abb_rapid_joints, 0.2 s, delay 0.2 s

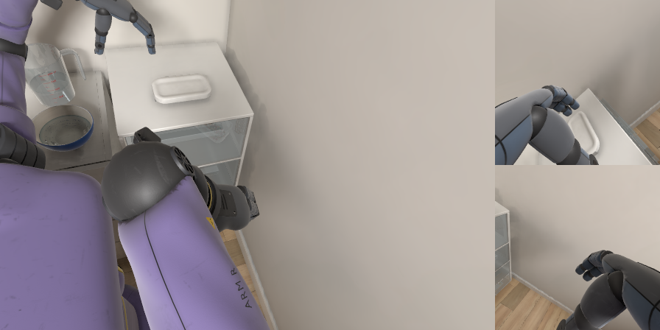R joints 138 10 -81 105 97 -94 104, 418 44 410, -13 13 -98, 99 -5 -14, 83, tips 17 -11 104, 26 92 107, 7 92 107. L joints -55 83 126 121 102 -107 26, 347 456 438, 0 0 -100, -100 0 0, 83, tips 17 11 104, 26 -92 107, 7 -92 107. Torso joints 194. Camera 349 -121 801, 32 50 -80, 92 -35 15
T_ROB_R: MoveAbsJ [138.4,9.6,-81.0,105.3,97.2,-94.0,103.6], vmax, fine, tool0;
T_ROB_R: g_MoveTo 82.6;
T_ROB_R: Set_thumb [16.7,-10.8,104.2];
T_ROB_R: Set_index [26.3,91.8,106.6];
T_ROB_R: Set_middle [7.2,91.8,106.6];
T_ROB_L: MoveAbsJ [-55.2,83.5,126.3,120.6,102.4,-106.6,26.4], vmax, fine, tool0;
T_ROB_L: g_MoveTo 82.6;
T_ROB_L: Set_thumb [16.7,10.8,104.2];
T_ROB_L: Set_index [26.3,-91.8,106.6];
T_ROB_L: Set_middle [7.2,-91.8,106.6];
Set_torso [194.2];

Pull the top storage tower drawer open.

T_ROB_R: MoveAbsJ [130.0,10.5,-80.4,103.3,98.8,-86.8,111.3], vmax, fine, tool0;
